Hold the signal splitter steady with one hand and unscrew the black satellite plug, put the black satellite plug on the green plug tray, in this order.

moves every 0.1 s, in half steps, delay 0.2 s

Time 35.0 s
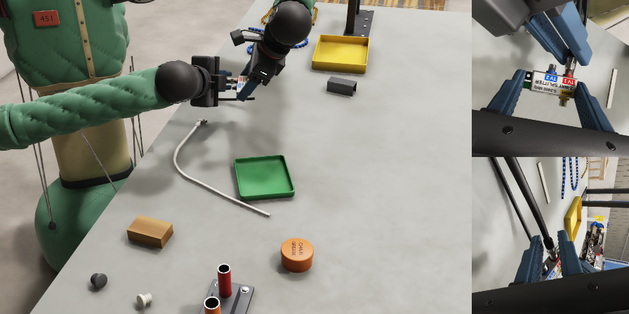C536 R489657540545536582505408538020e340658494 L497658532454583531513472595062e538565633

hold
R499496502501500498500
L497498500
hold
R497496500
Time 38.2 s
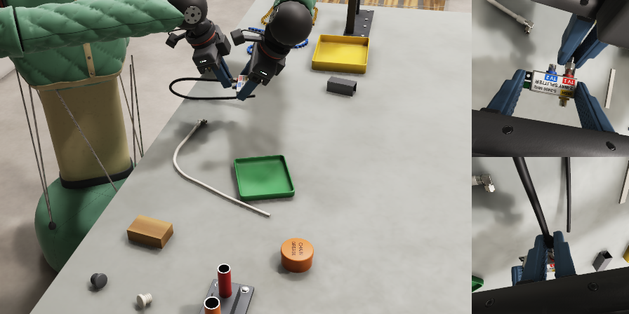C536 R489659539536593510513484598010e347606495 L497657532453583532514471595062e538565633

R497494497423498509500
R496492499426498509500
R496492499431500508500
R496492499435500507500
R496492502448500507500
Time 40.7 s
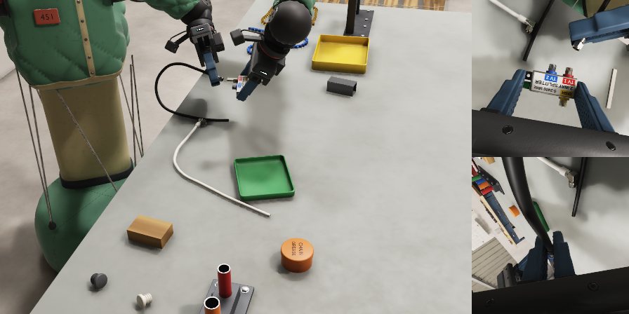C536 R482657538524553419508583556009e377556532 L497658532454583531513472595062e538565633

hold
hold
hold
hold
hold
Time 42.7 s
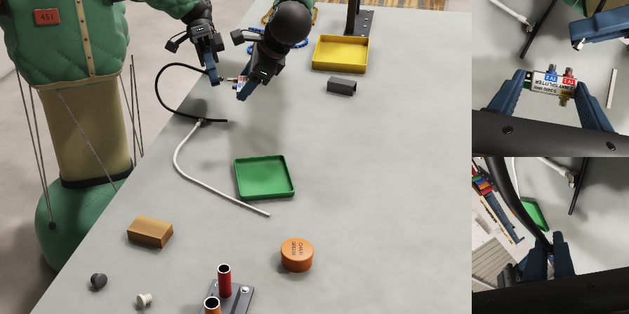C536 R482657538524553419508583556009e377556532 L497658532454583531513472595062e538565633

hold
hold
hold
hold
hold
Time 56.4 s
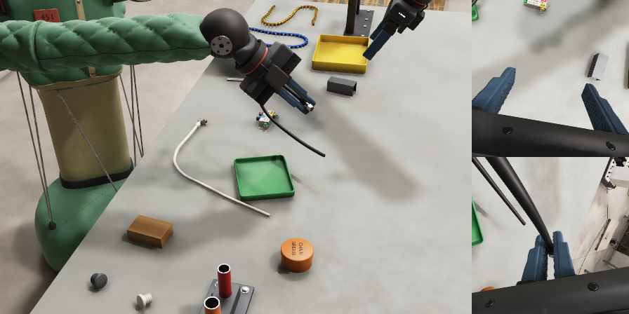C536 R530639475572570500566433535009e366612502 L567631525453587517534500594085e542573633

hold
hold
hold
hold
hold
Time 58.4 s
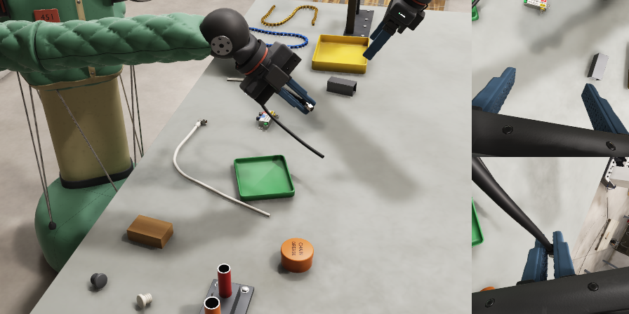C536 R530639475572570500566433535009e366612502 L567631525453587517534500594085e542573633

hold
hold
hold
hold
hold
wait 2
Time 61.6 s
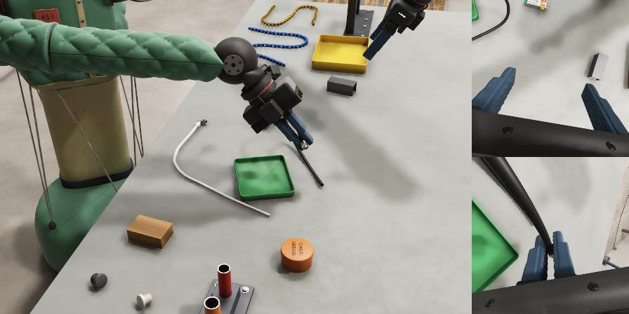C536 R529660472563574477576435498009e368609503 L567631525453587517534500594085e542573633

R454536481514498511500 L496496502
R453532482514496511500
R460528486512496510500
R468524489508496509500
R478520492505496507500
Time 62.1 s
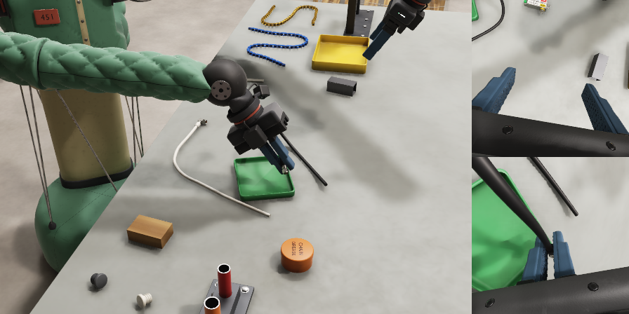C536 R520670467556581484581442489009e363615500 L567631525453587517534500594085e542573633

R485516496
R491510498500500500500 L497496503
R494506501
hold
hold
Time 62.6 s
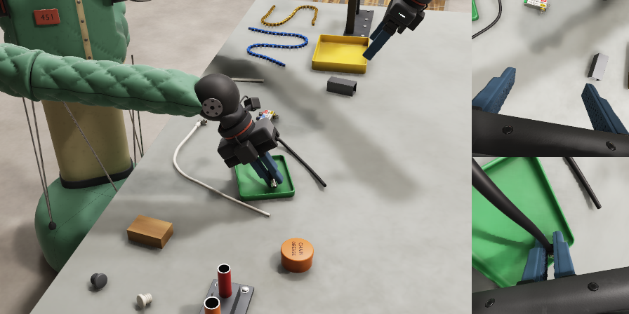C536 R514676465552585490584447488009e361618499 L567631525453587517534500594085e542573633

hold
hold
hold
hold
hold
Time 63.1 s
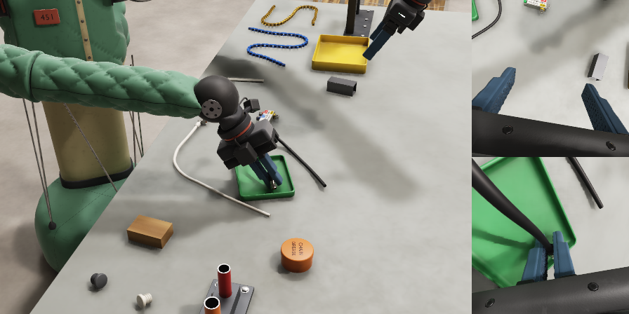C536 R514677465552585490584447488009e361619498 L567631525453587517534500594085e542573633

hold
hold
hold
hold
hold
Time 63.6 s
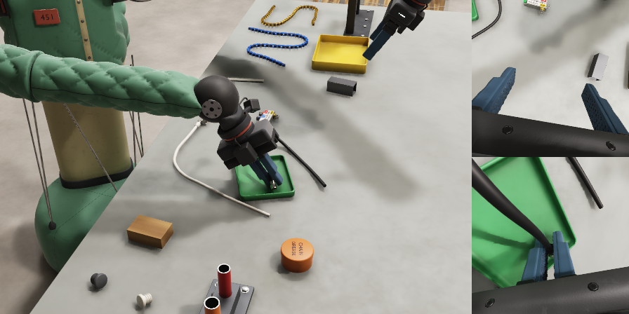C536 R514677465552585490584447488009e361619498 L567631525453587517534500594085e542573633

hold
hold
hold
hold
hold
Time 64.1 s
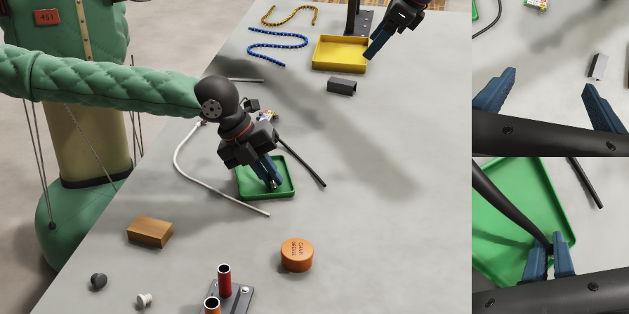C536 R514677465552585490584447488009e361619498 L567631525453587517534500594085e542573633

hold
hold
hold
hold
hold
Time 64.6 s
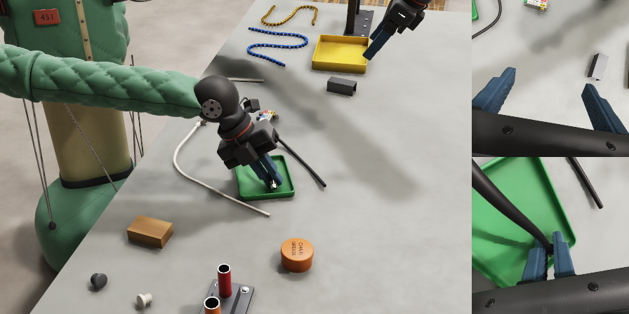C536 R514677465552585490584447488009e361619498 L567631525453587517534500594085e542573633

hold
R499494502500500500510
R496490502500500500509
R489480504
R481468505500500500512
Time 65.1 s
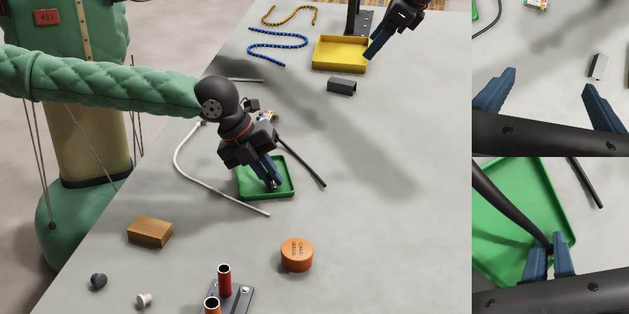C536 R514677465552585490584447488009e361619499 L567631525453587517534500594085e542573633

R472448506
R465428505500500500521
R461408504
R462398505500500500510
R465400502e487456503 L497496500
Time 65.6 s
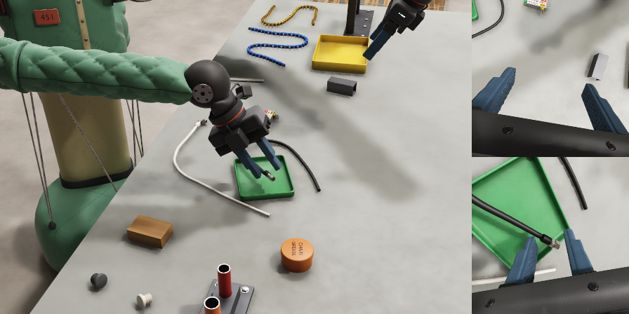C536 R509667466552585489584447488040e355613497 L567631525453587517534500594085e542573633

R472414503e496466505
R482448500
R492478501
hold
L497496503
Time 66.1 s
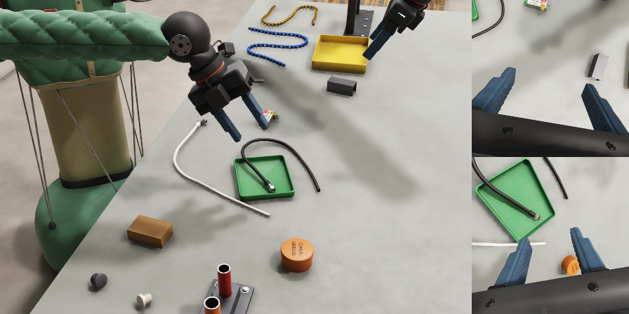C536 R502646466552585489584447488050e348601496 L567631525453587517534500594085e542573633

hold
hold
hold
R496496502
hold
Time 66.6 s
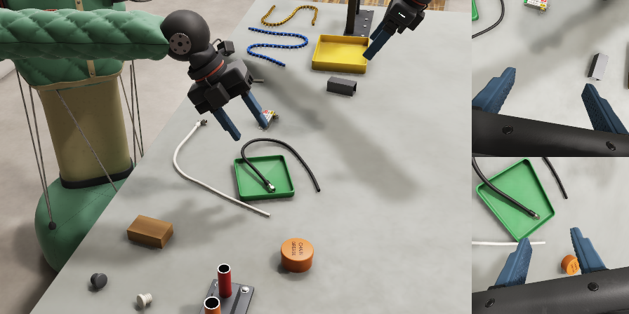C536 R502646466552585490584447488050e348601496 L567631525453587517534500594085e542573633

hold
hold
hold
hold
hold
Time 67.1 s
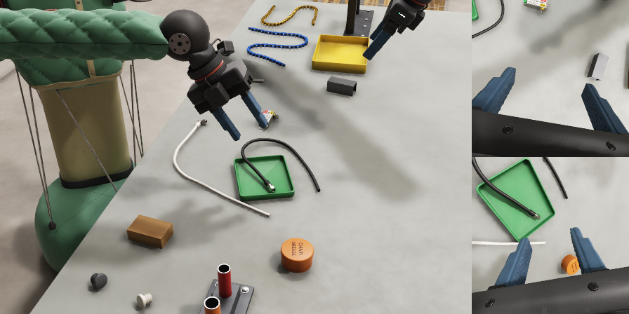C536 R502646466552585490584447488050e348601496 L567631525453587517534500594085e542573633

hold
hold
hold
hold
hold
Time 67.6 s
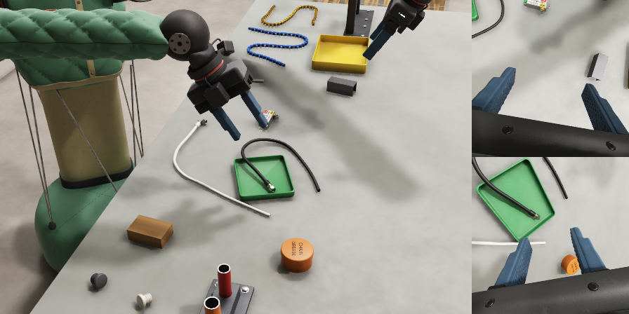C536 R502646466552585490584447488050e348601496 L567631525453587517534500594085e542573633

done
